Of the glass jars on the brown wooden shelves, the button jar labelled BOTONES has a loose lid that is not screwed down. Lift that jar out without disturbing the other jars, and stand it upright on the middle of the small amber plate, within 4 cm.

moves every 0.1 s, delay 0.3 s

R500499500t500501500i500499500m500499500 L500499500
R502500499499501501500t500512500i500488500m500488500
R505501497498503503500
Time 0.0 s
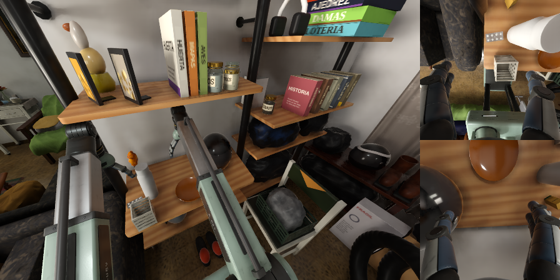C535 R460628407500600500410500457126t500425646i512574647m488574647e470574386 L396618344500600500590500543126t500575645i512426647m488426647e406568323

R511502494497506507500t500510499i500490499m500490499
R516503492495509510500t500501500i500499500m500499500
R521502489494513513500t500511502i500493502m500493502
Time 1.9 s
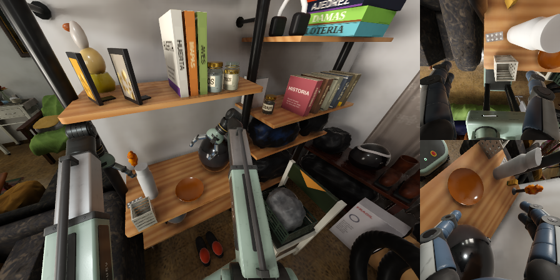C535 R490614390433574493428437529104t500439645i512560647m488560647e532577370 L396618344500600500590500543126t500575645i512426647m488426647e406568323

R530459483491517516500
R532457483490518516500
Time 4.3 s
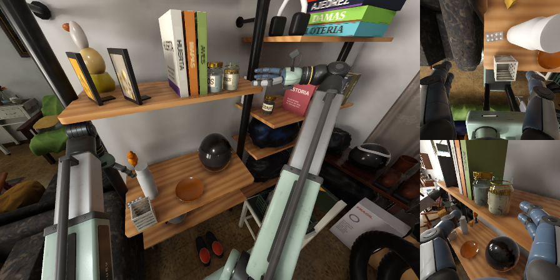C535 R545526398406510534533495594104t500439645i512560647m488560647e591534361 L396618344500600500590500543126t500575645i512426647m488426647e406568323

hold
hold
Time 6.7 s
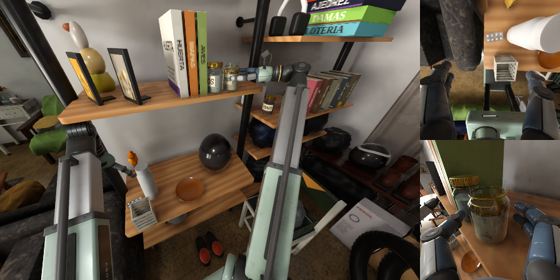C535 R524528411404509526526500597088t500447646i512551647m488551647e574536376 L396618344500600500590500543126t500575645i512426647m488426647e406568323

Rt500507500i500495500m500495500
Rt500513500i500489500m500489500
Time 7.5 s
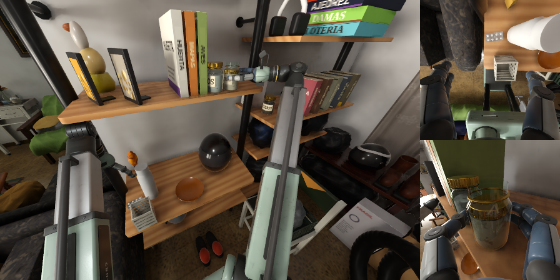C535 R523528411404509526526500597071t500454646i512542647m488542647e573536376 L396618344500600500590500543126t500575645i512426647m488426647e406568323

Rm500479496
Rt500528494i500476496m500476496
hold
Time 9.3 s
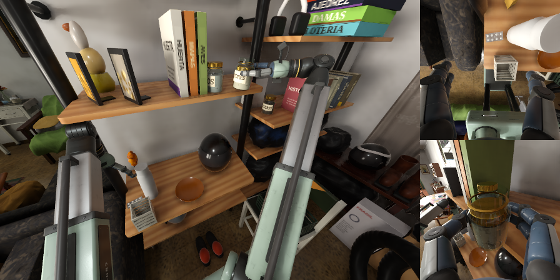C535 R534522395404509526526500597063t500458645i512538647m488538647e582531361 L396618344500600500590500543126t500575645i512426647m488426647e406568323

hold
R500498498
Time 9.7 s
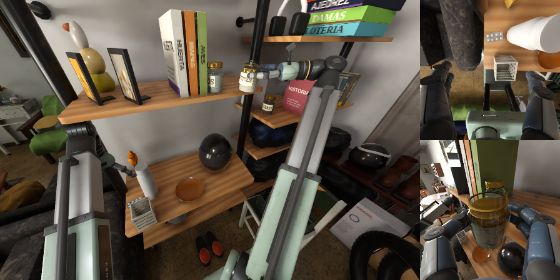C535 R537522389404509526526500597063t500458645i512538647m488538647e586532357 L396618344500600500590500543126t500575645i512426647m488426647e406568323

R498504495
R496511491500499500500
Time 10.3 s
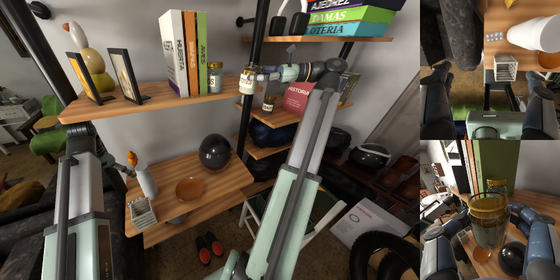C535 R537525386404509525525500597063t500458645i512538647m488538647e585535354 L396618344500600500590500543126t500575645i512426647m488426647e406568323

R475562479500495500500
R471564483500495500500
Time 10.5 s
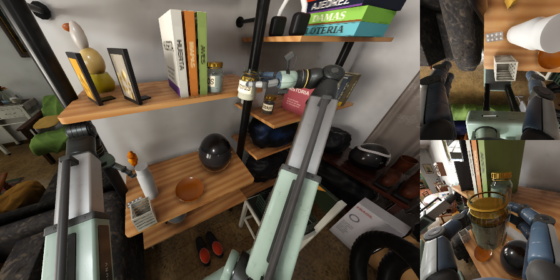C535 R535532383403509522522500597063t500458645i512538647m488538647e583541352 L396618344500600500590500543126t500575645i512426647m488426647e406568323

R467564489500495500500
R463563495500495500500
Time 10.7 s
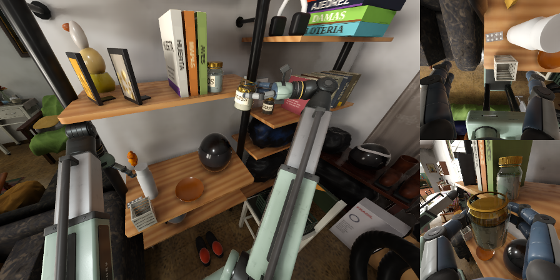C535 R532539380402509520520500598063t500458645i512538647m488538647e582545351 L396618344500600500590500543126t500575645i512426647m488426647e406568323

R459562501500496499500
R457561506500496499500
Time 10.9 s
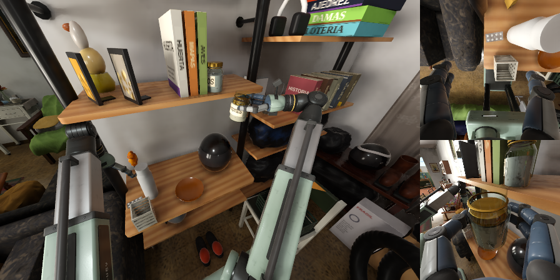C535 R528550377402508518518500598063t500458645i512538647m488538647e578555348 L396618344500600500590500543126t500575645i512426647m488426647e406568323

R456559510500496499500
R456559513
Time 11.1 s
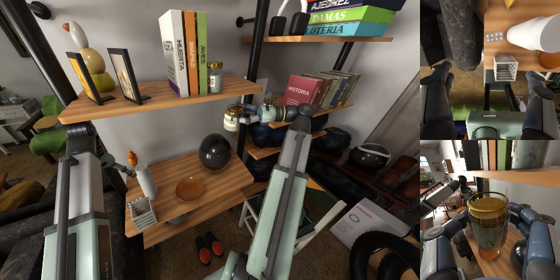C535 R522560377401508515515500599063t500458645i512538647m488538647e573564348 L396618344500600500590500543126t500575645i512426647m488426647e406568323

R456558514500496499500
R457559515500496499500
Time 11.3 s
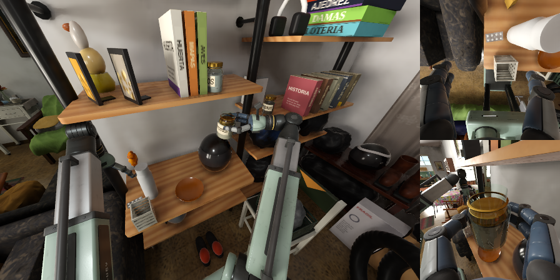C535 R514572378401508512513500599063t500458645i512538647m488538647e565577349 L396618344500600500590500543126t500575645i512426647m488426647e406568323

R457559514500496499500
R456559513
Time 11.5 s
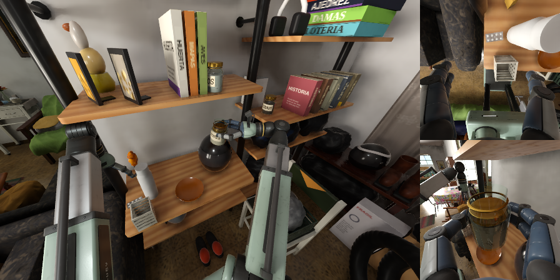C535 R507582380401508511511500599063t500458645i512538647m488538647e559585352 L396618344500600500590500543126t500575645i512426647m488426647e406568323

R455558508500498500500
R454558503
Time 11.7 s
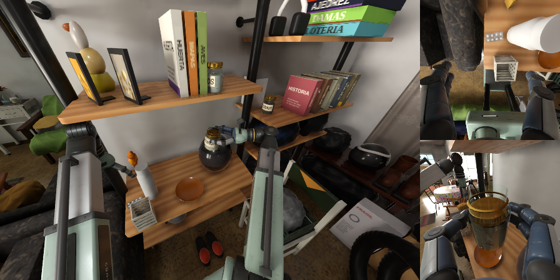C535 R500591383401509508508500600063t500458645i512538647m488538647e554592355 L396618344500600500590500543126t500575645i512426647m488426647e406568323

R453557495499500500500
R453556488499502499500
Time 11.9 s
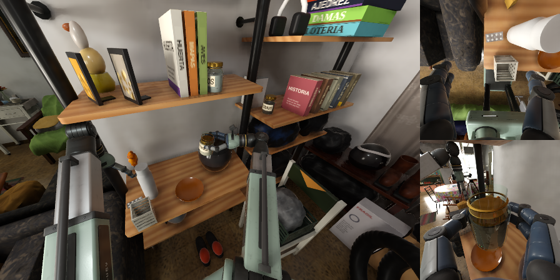C535 R493601385401508507507500600063t500458645i512538647m488538647e548600357 L396618344500600500590500543126t500575645i512426647m488426647e406568323

R455557482500503499500
R460558480500504499500
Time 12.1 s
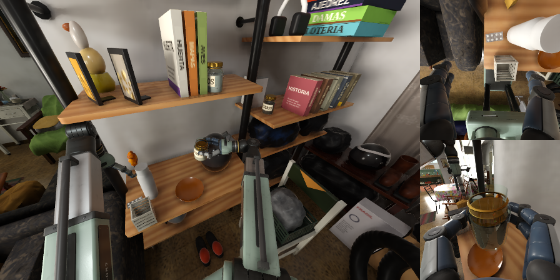C535 R485610385401508506506500600063t500458645i512538647m488538647e542608356 L396618344500600500590500543126t500575645i512426647m488426647e406568323

R469556482500504499500
R479552486
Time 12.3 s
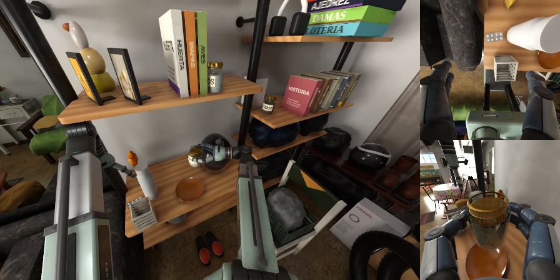C535 R478620382401508508508500600063t500458645i512538647m488538647e536615353 L396618344500600500590500543126t500575645i512426647m488426647e406568323

R488542491500502499500
R494531495
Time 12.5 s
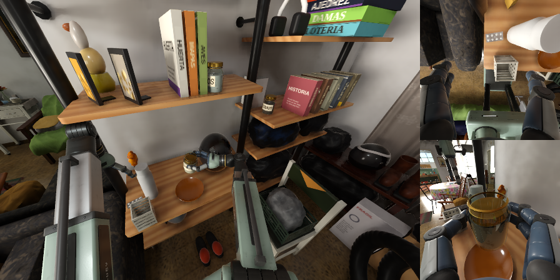C535 R472629380401508510510500600063t500458645i512538647m488538647e532622349 L396618344500600500590500543126t500575645i512426647m488426647e406568323

R498518497
hold
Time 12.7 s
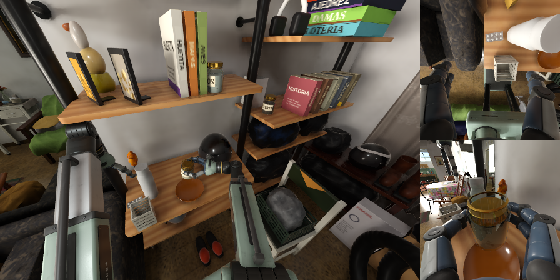C535 R470637378401509511511500599063t500458645i512538647m488538647e530628346 L396618344500600500590500543126t500575645i512426647m488426647e406568323

R500502499
hold
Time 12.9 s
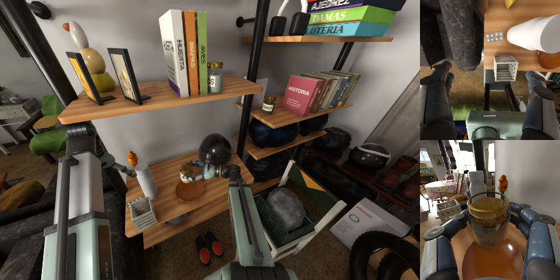C535 R469640377401509512512500599063t500458645i512538647m488538647e529630346 L396618344500600500590500543126t500575645i512426647m488426647e406568323

R500499500
hold
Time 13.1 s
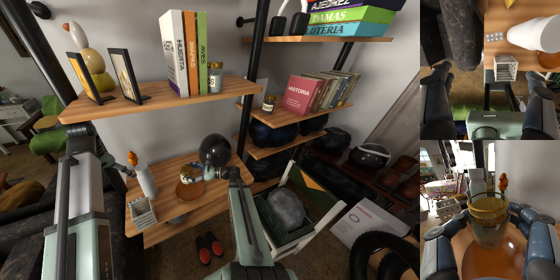C535 R469642377401509512512500599063t500458645i512538647m488538647e529632346 L396618344500600500590500543126t500575645i512426647m488426647e406568323

R500500500
R500506500
R500514501500500498500
R500529501500500497500
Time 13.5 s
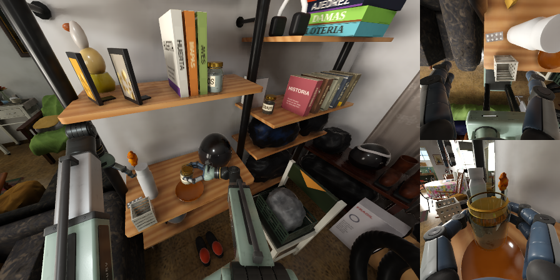C535 R469642377401509512512500599063t500458645i512538647m488538647e529632346 L396618344500600500590500543126t500575645i512426647m488426647e406568323

R500542501499500495500
R500545501499500495500
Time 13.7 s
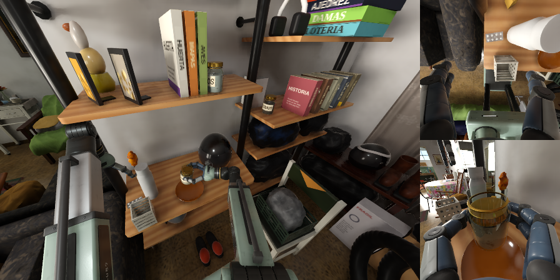C535 R469643377401509512512500599063t500458645i512538647m488538647e529632346 L396618344500600500590500543126t500575645i512426647m488426647e406568323

R500540500499500495500
R500531500
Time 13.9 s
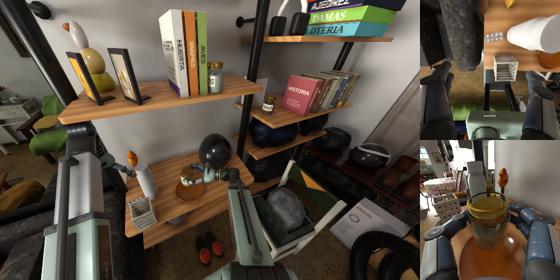C535 R469648378401511512512500599063t500458645i512538647m488538647e529634346 L396618344500600500590500543126t500575645i512426647m488426647e406568323

R500523499500500497500
R500516499
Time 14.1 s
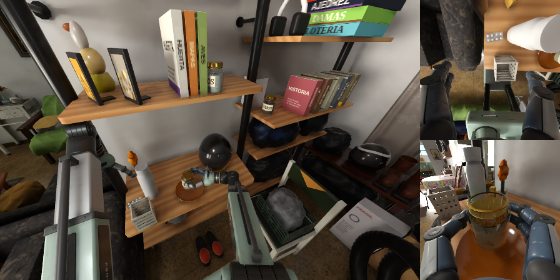C535 R469656378402514512512500599063t500458645i512538647m488538647e529639347 L396618344500600500590500543126t500575645i512426647m488426647e406568323

R500511499
R500507500
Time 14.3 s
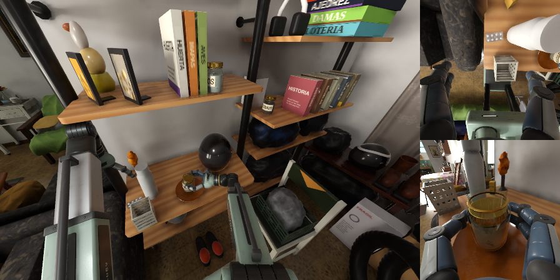C535 R469662378402516511512500599063t500458645i512538647m488538647e529644347 L396618344500600500590500543126t500575645i512426647m488426647e406568323

R500504500
R500502500
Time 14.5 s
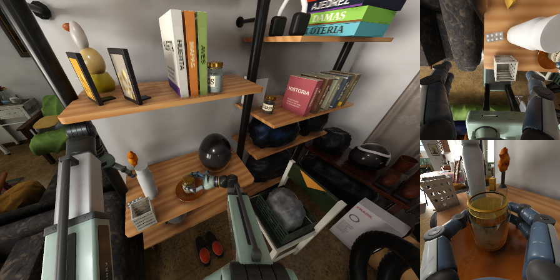C535 R469664378402517512512500599063t500458645i512538647m488538647e529645347 L396618344500600500590500543126t500575645i512426647m488426647e406568323

hold
hold
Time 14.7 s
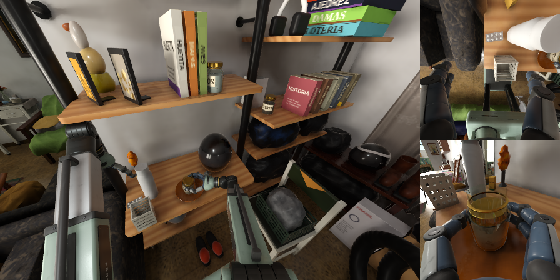C535 R469665378402517512512500599063t500458645i512538647m488538647e529646347 L396618344500600500590500543126t500575645i512426647m488426647e406568323

Rt500521496i500483497m500483497
Rt500507499i500494499m500494499
Rt500499500i500501500m500501500
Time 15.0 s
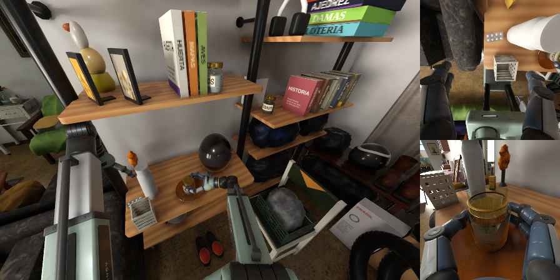C535 R469665378402517512512500599066t500456645i512539647m488539647e529647347 L396618344500600500590500543126t500575645i512426647m488426647e406568323

Rt500497500i500503500m500503500
Rt500495500i500505500m500505500
R500500500t500490500i500512500m500512500
Rt500493500i500510500m500510500
Rt500497500i500506500m500506500
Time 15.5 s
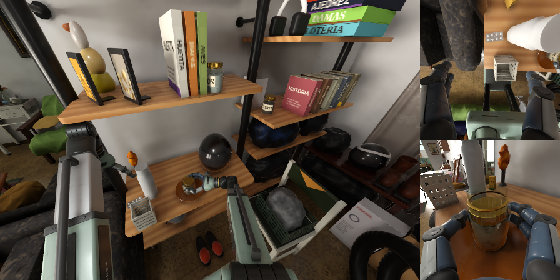C535 R469665378402517512512500599069t500455645i512541647m488540647e529647347 L396618344500600500590500543126t500575645i512426647m488426647e406568323

hold
Rt500501500
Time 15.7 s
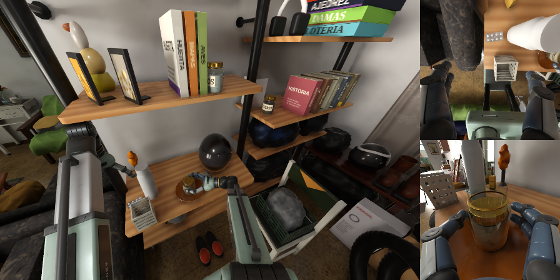C535 R469666378402517512512500599080t500449645i512547647m488547647e529647347 L396618344500600500590500543126t500575645i512426647m488426647e406568323

R501499500t500496500i500505500m500505500
R505498499t500491500i500510500m500510500
R512498498t500491500
R521496497
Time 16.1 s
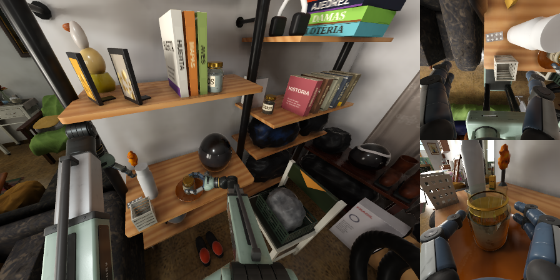C535 R469666378402517512512500599085t500448645i512550647m488550647e529647347 L396618344500600500590500543126t500575645i512426647m488426647e406568323

R531493496
R543489495
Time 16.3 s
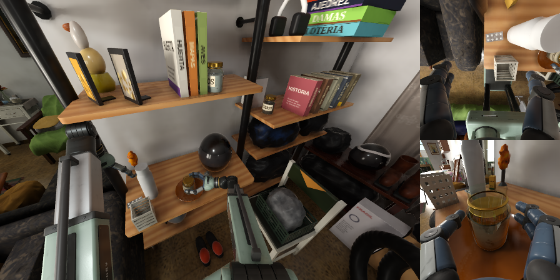C535 R470665378402517512512500599097t500443646i512556647m488556647e530647347 L396618344500600500590500543126t500575645i512426647m488426647e406568323

R553485494
R554482494
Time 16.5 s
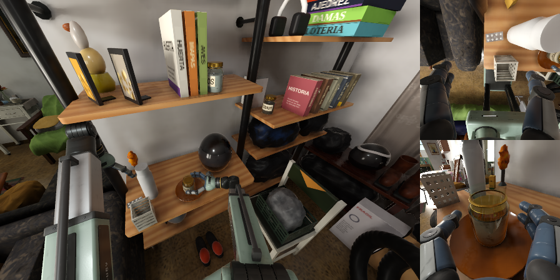C535 R472665378402517512512500599102t500440646i512559647m488559647e531646347 L396618344500600500590500543126t500575645i512426647m488426647e406568323

R549480494
R537481495
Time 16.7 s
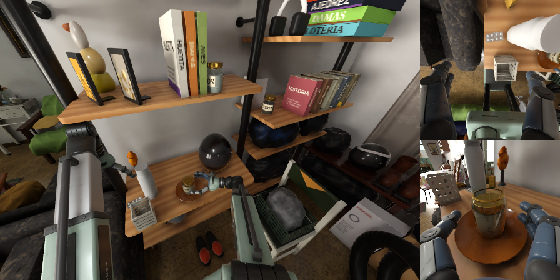C535 R480663377402517512512500599103t500439645i512560647m488560647e539644346 L396618344500600500590500543126t500575645i512426647m488426647e406568323

R526484496
R515489498
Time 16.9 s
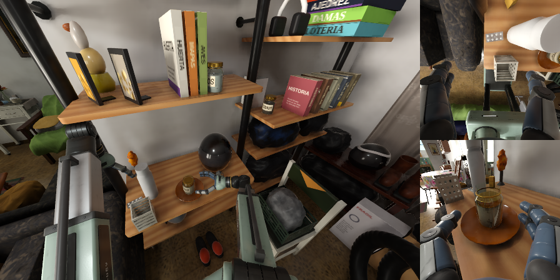C535 R487661376402517512512500599104t500439645i512560647m488560647e542643345 L396618344500600500590500543126t500575645i512426647m488426647e406568323

hold
hold
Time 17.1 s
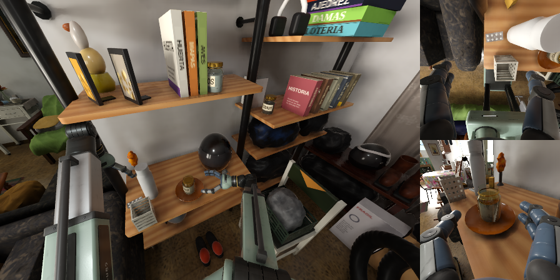C535 R495658375402517512512500599104t500439645i512560647m488560647e549640344 L396618344500600500590500543126t500575645i512426647m488426647e406568323

hold
hold
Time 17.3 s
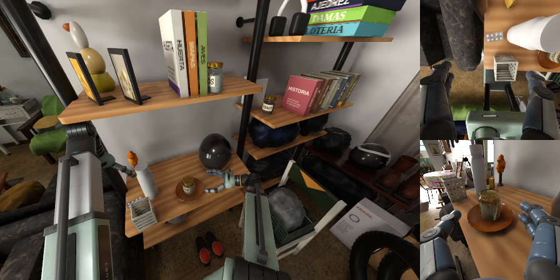C535 R497656375402517512512500599104t500439645i512560647m488560647e550639344 L396618344500600500590500543126t500575645i512426647m488426647e406568323

hold
hold
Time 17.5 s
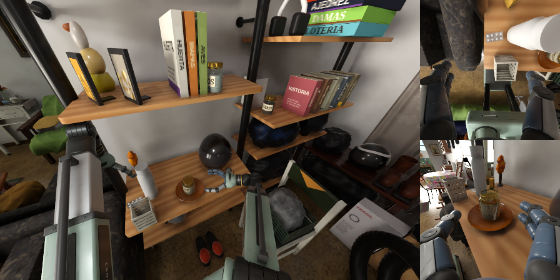C535 R498656375402517512512500599104t500439645i512560647m488560647e551639344 L396618344500600500590500543126t500575645i512426647m488426647e406568323

hold
hold
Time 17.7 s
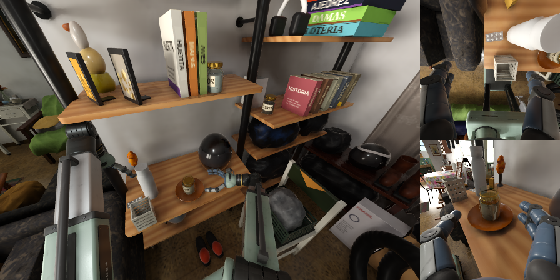C535 R498656375402517512512500599104t500439645i512560647m488560647e551639344 L396618344500600500590500543126t500575645i512426647m488426647e406568323

hold
hold
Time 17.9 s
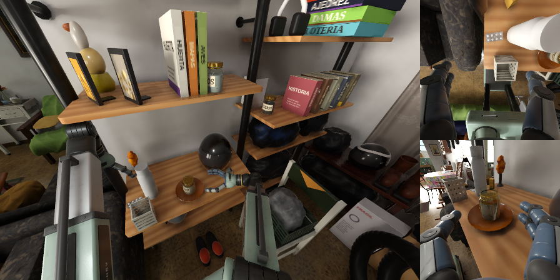C535 R498656375402517512512500599104t500439645i512560647m488560647e551639344 L396618344500600500590500543126t500575645i512426647m488426647e406568323

hold
hold
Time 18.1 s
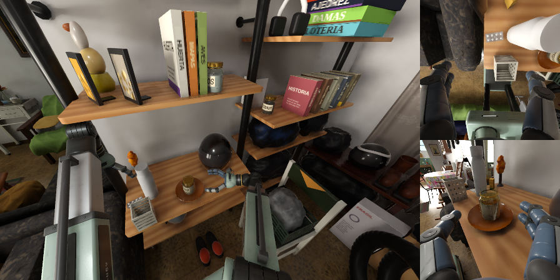C535 R498656375402517512512500599104t500439645i512560647m488560647e551639344 L396618344500600500590500543126t500575645i512426647m488426647e406568323

hold
hold
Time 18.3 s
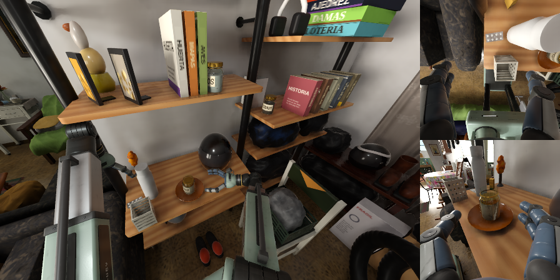C535 R498656375402517512512500599104t500439645i512560647m488560647e551639344 L396618344500600500590500543126t500575645i512426647m488426647e406568323

done
